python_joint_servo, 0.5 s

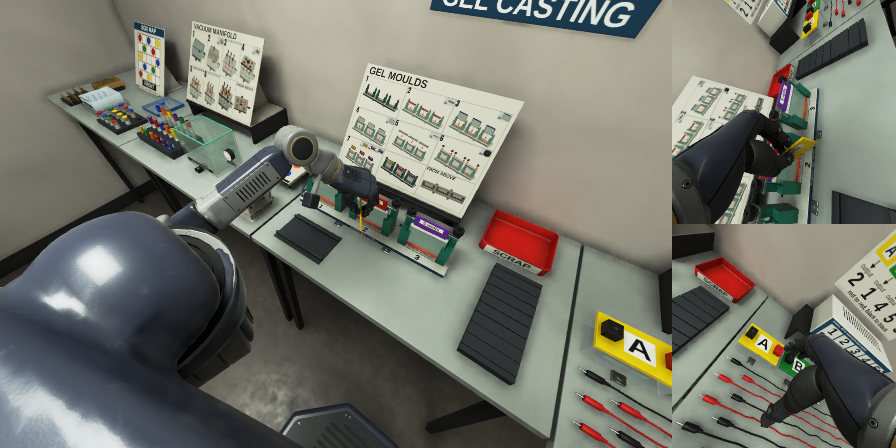R joints 80 66 -63 111 62 -87 17, 452 -360 204, 0 0 -100, 100 0 0, 96, tips 15 -12 123, 21 106 124, 4 106 125, -13 107 122, -28 104 102. L joints 74 61 -72 100 82 -70 -43, 496 274 146, 22 2 -98, -56 82 -11, 0, tips 15 -39 124, 24 -53 125, 6 -53 125, -10 -43 56, -22 -41 51. Torso joints 558. Base. Head 37 49. Camera 95 47 617, 52 40 -75, 60 -80 0
right.servo_j([1.400, 1.149, -1.102, 1.939, 1.077, -1.519, 0.299])
right.gripper.move(0.096)
right.move_thumb(0.015, -0.012, 0.123)
right.move_index(0.021, 0.106, 0.124)
right.move_middle(0.004, 0.106, 0.125)
right.move_ring(-0.013, 0.107, 0.122)
right.move_little(-0.028, 0.104, 0.102)
left.servo_j([1.290, 1.068, -1.263, 1.737, 1.433, -1.218, -0.743])
left.gripper.move(0.000)
left.move_thumb(0.015, -0.039, 0.124)
left.move_index(0.024, -0.053, 0.125)
left.move_middle(0.006, -0.053, 0.125)
left.move_ring(-0.010, -0.043, 0.056)
left.move_little(-0.022, -0.041, 0.051)
torso.move(0.558)
base.move(0.000, 0.000, 0.000)
head.move(0.647, 0.850)

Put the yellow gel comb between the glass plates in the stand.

right.servo_j([1.400, 1.147, -1.104, 1.939, 1.075, -1.518, 0.298])
left.servo_j([1.347, 1.075, -1.240, 1.680, 1.020, -1.110, -0.203])
left.move_thumb(0.016, -0.053, 0.119)
left.move_index(0.022, -0.044, 0.122)
left.move_middle(0.005, -0.046, 0.121)
left.move_ring(-0.010, -0.043, 0.055)
left.move_little(-0.021, -0.041, 0.051)
